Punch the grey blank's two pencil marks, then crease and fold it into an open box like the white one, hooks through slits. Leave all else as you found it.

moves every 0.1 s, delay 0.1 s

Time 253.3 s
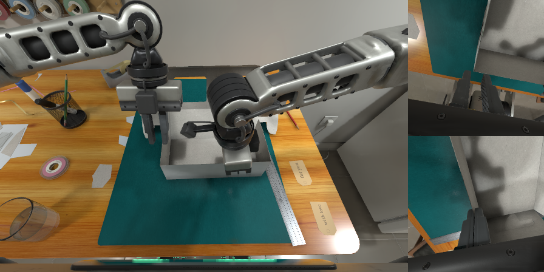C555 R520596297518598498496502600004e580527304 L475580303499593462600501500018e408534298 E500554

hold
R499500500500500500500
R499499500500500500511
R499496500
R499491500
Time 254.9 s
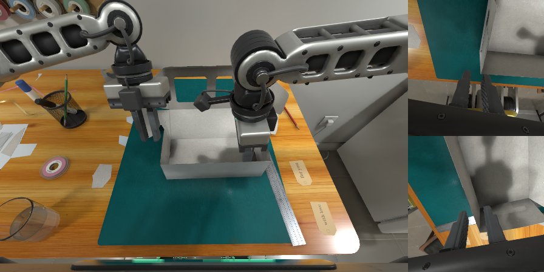C555 R529585302507599489506511599026e600524294 L466580307513591460597481489018e396537289 E500554

R546494523490513514500 L464502520503512475500
R545495526490513514510 L465504522505511476518
R543497529490514515500e522503474 L466506524507510476500
R541500532490514516500 L469507527509510477500
R536503537490514517500 L474510531511509478500
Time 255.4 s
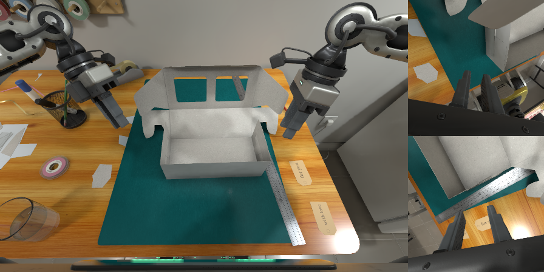C555 R554582316475593472524534591036e616527277 L447582319545580461574442467019e386541277 E500554

R531507540490514517500 L482513535512507479500
R521513543492514517500 L494517536514505480500
R511517544493515517500 L505518536515504482500
R500520542494515516500 L514518532515504485500
R490522540495514515500 L521517529515502487500
